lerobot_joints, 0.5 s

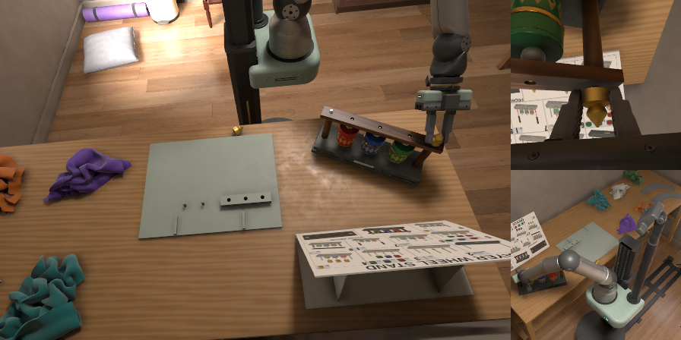R joints 11 34 -37 117 -65 19 -64, 366 -455 167, -6 -71 -71, 100 -9 0, 27. Torso joints 511. Base. Camera -89 -856 833, -3 47 -88, 100 -6 -6
{"j1.pos": 11.1, "j2.pos": 33.7, "j3.pos": -37.1, "j4.pos": 116.6, "j5.pos": -64.8, "j6.pos": 18.5, "j7.pos": -63.7, "grip.pos": 24, "t1.pos": 511.2, "forward.pos": 0.0, "left.pos": 0.0, "turn_left.pos": 0.0}

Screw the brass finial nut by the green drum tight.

{"j1.pos": 16.7, "j2.pos": 31.8, "j3.pos": -31.5, "j4.pos": 115.5, "j5.pos": -60.0, "j6.pos": 19.7, "j7.pos": -70.6, "grip.pos": 35, "t1.pos": 511.4, "forward.pos": 0.0, "left.pos": 0.0, "turn_left.pos": 0.0}
